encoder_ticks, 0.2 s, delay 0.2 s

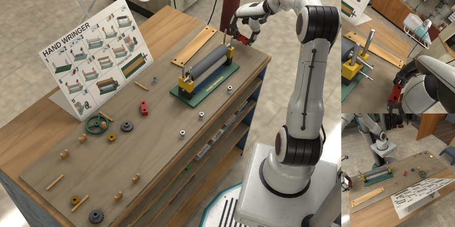R joints 75 26 93 29 50 -91, 341 -584 71, 0 0 -100, 91 -41 0, 50, tips 22 30 177, 34 101 178, 9 101 178, -14 58 86, -30 57 77. Torso joints 410. Camera 212 754 1172, 20 -59 -78, -94 -33 1
2897,2346,3110,2383,2622,1010,50,22,30,177,34,101,178,9,101,178,-14,58,86,-30,57,77,410

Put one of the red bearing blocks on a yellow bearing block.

2856,2229,3157,2309,2664,1098,35,24,58,170,32,87,175,9,87,174,-14,59,81,-30,58,73,410
